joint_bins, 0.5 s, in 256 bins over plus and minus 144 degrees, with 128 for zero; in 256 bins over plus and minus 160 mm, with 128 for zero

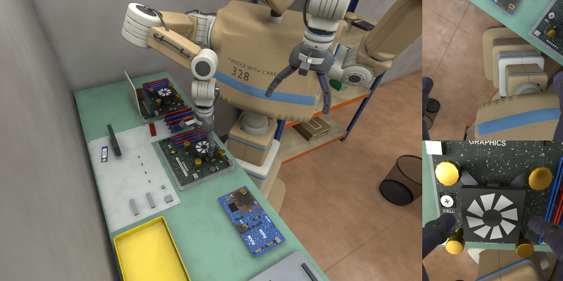R joints 112 8 -109 119 -66 10 -36, 297 -104 81, 0 1 -100, -56 -83 0, 79, tips 0 -48 146, 0 47 146. L joints 161 17 -111 108 -70 62 -90, 279 154 352, 0 0 -100, 0 -100 0, 126, tips 0 75 146, 0 -74 147. Torso joints 458. Base. Camera 846 180 719, -64 -30 -71, -45 89 3

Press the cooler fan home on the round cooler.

128 128 128 128 128 128 128 149 128 133 128 128 122 128 128 128 128 128 128 128 128 255 128 128 128 128 128 128 128 128 128 128
